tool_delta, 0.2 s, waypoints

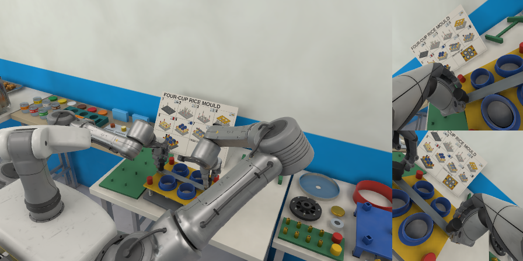R 65 752 862, 1 100 -1, 33 0 94, 33, tips 15 26 134, 26 74 135, 7 75 135, -11 43 71. L -130 752 976, 0 100 -1, -34 0 -94, 33, tips 15 -26 134, 25 -75 135, 7 -76 135, -11 -44 71. Base. Camera 893, 1 52 85, 100 -3 0

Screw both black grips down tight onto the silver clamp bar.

R502501500500501500481t500500500i499499500m500493500r500500499 L499500499500499498496t500501500i500501500m500507500r500500500 B500500500
